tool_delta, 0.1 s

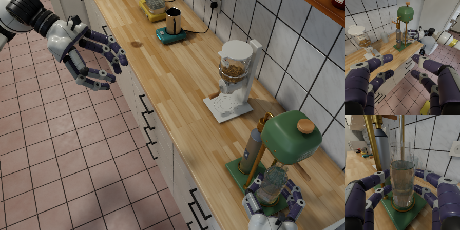R 360 991 464, 26 15 96, 97 0 -26, 73, tips 29 -49 235, 29 50 234, -29 50 234, -29 -49 234. L -212 682 745, 77 56 -30, -36 0 -93, 60, tips 30 43 234, 29 -43 235, -29 -43 234, -29 43 234. Camera 1116, -1 78 63, 100 1 0

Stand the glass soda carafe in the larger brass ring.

R500500498499501500485t500524494i500467491m500467491r500533491 L500501499500500500501t500500500i500500500m500500500r500500500
